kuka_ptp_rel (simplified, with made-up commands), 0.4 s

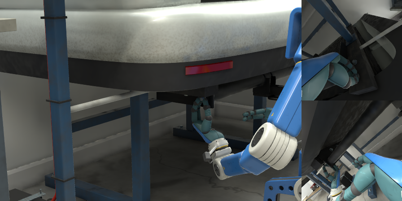R joints -26 18 -35 123 85 -15 7, 346 47 98, 12 99 0, 99 -12 0, 96, tips 15 -12 123, 21 106 124, 4 106 125. L joints 5 42 -46 92 48 80 161, 450 246 182, 0 1 100, -95 30 -1, 7, tips 16 -35 124, 23 -58 125, 6 -57 124. Torso joints 109. Base. Camera -427 1580 547, 62 -75 -22, -78 -63 -2

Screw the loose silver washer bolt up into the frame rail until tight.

R: PTP_REL {A1 0.03, A2 0.01, A3 -0.03, A4 -0.02, A5 -0.08, A6 0.03, A7 0.07}
L: PTP_REL {A1 -1.26, A2 -20.98, A3 12.51, A4 -6.32, A5 2.59, A6 7.86, A7 -39.32}
L: GRIP(0.0)
L: SET_thumb({thumb_x -0.2, thumb_y 2.0, thumb_z 1.2})
L: SET_index({index_x 0.1, index_y -0.1, index_z 0.3})
L: SET_middle({middle_x 0.4, middle_y -1.2, middle_z 1.2})
